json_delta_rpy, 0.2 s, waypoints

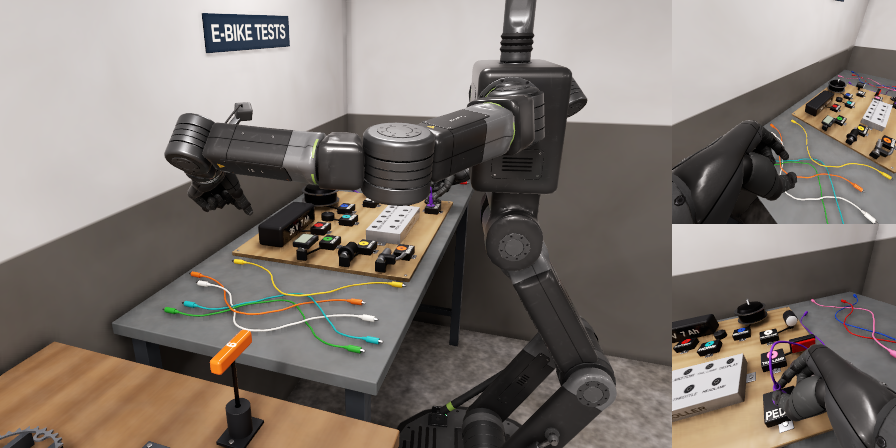R 151 -520 884, 47 53 -71, 77 -64 3, 0, tips 17 37 123, 17 57 125, 6 45 63, -10 43 56, -22 42 51. L 493 321 1116, -37 -44 -82, -77 64 0, 10, tips 15 -29 125, 15 -64 126, 6 -44 74, -10 -40 66, -21 -39 60. Base. Camera 133 1183 1421, 19 -92 -35, -98 -20 -2

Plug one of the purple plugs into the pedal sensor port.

{"right": {"position": {"x": -2.2, "y": 1.7, "z": -6.7}, "rotation": {"roll": 0.4, "pitch": 0.3, "yaw": 0.0}, "grip": 0.01, "thumb": {"thumb_x": 2.7, "thumb_y": 26.7, "thumb_z": -12.7}, "index": {"index_x": 5.4, "index_y": -28.4, "index_z": -14.8}, "middle": {"middle_x": 0.0, "middle_y": 0.0, "middle_z": -0.2}, "ring": {"ring_x": -0.1, "ring_y": 0.2, "ring_z": -0.3}, "little": {"little_x": 0.7, "little_y": -0.7, "little_z": 0.1}}, "left": {"position": {"x": 0.1, "y": -0.3, "z": 0.1}, "rotation": {"roll": 0.1, "pitch": 0.1, "yaw": 0.0}, "thumb": {"thumb_x": 0.0, "thumb_y": 0.1, "thumb_z": 0.0}, "index": {"index_x": -0.6, "index_y": -0.2, "index_z": 0.1}, "middle": {"middle_x": 0.0, "middle_y": 0.1, "middle_z": 0.0}, "little": {"little_x": 0.7, "little_y": -0.1, "little_z": -0.4}}, "base": {"forward": -0.1, "left": 0.0, "turn_left": 0.0}}
